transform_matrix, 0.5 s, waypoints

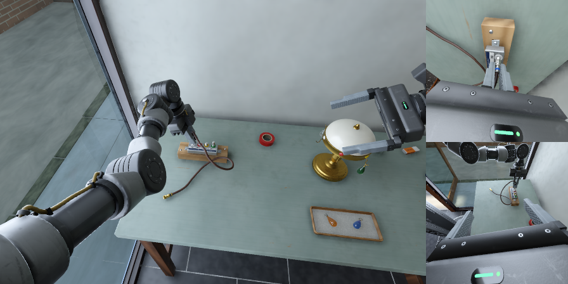R 508 -232 360, 5 87 -49, 98 6 19, 110. L 670 145 85, -7 -39 -92, 99 -17 0, 10. Camera 128 9 709, 65 8 -76, 12 -99 0
right matrix: -0.196 0.980 0.046 0.508 0.488 0.057 0.871 -0.232 0.851 0.193 -0.489 0.360; gripper: 0.110
left matrix: 0.157 0.985 -0.070 0.670 0.906 -0.171 -0.386 0.145 -0.392 -0.003 -0.920 0.085; gripper: 0.010

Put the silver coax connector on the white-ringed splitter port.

right matrix: -0.196 0.979 0.046 0.507 0.488 0.057 0.871 -0.232 0.851 0.193 -0.489 0.360
left matrix: 0.158 0.985 -0.068 0.671 0.906 -0.172 -0.386 0.145 -0.392 -0.001 -0.920 0.087; gripper: 0.007
